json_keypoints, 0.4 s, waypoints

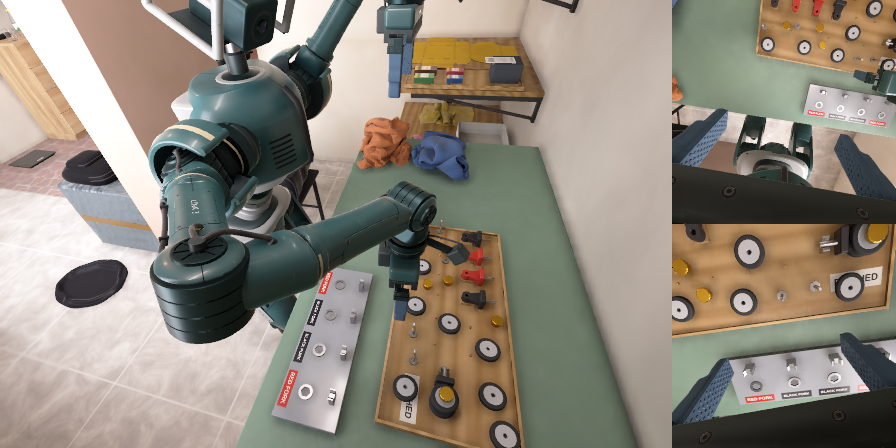R 416 -206 181, 0 1 -100, 14 -99 -1, 110. L 350 46 482, 0 0 -100, 0 -100 0, 110. Base. Camera 451 -583 703, -28 67 -68, 94 32 -7
{"right": {"points": [416.4, -207.5, 300.6, 407.2, -141.4, 181.6, 425.0, -270.2, 179.7]}, "left": {"points": [349.7, 46.0, 601.7, 349.7, -19.1, 481.7, 349.6, 110.9, 481.6]}, "base": [0.0, 0.0, 0.000]}

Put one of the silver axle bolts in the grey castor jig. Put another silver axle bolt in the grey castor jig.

{"right": {"points": [422.6, -207.2, 292.5, 412.8, -141.7, 173.1, 430.5, -270.5, 171.8]}, "left": {"points": [354.4, 45.2, 593.9, 354.5, -19.9, 474.0, 354.4, 110.1, 473.8]}}
